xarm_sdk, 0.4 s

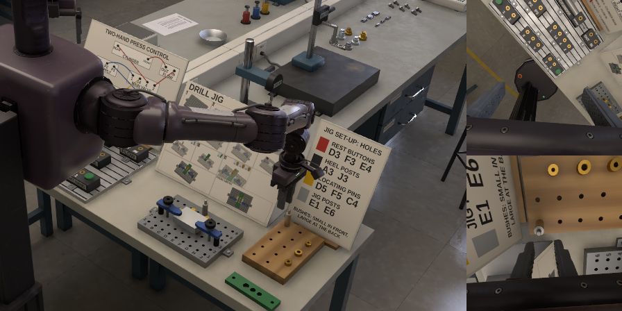R 537 -413 108, 0 0 -100, -100 9 0, 28. L 367 249 454, 0 0 -100, 64 -77 0, 110. Base. Camera -858 -992 1274, 73 39 -57, 52 -85 8
right.set_servo_cartesian([537.1, -413.1, 108.2, 179.8, 0.2, -94.9])
right.set_gripper_position(214)
left.set_servo_cartesian([367.4, 248.7, 453.6, 180.0, -0.1, 39.8])
left.set_gripper_position(850)
base.move(0.0, 0.0, 0.0)

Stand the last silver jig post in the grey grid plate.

right.set_servo_cartesian([544.2, -428.7, 96.4, 179.9, -0.2, -94.9])
left.set_servo_cartesian([367.4, 248.8, 453.6, 180.0, -0.1, 39.8])
base.move(-0.2, 0.0, 0.0)
